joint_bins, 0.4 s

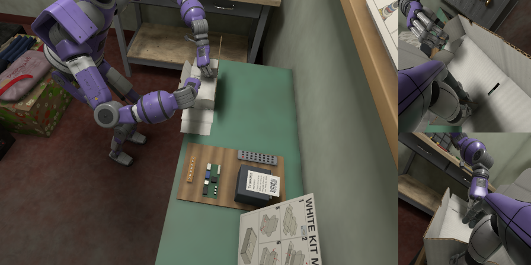R joints 72 26 -34 89 94 -82 -61, 490 -24 827, -5 35 -94, -13 93 35, 62, tips 15 8 124, 21 86 126, 4 85 125, -12 85 122. L joints 79 64 -64 117 67 -43 -33, 497 170 787, 38 9 -92, -24 97 -1, 0, tips 13 -38 124, 21 -50 125, 3 -49 124, -12 -48 121. Torso joints 341. Base. Camera 792 -788 1674, -18 56 -81, 93 37 5

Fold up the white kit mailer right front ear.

123 127 136 119 144 124 110 167 128 128 128 128 128 128 128 128 128 128 128 128 128 128 128 128 128 128 128 0 128 128 128 128 128 128 128 128 127 128 127 129 128 128 128 128
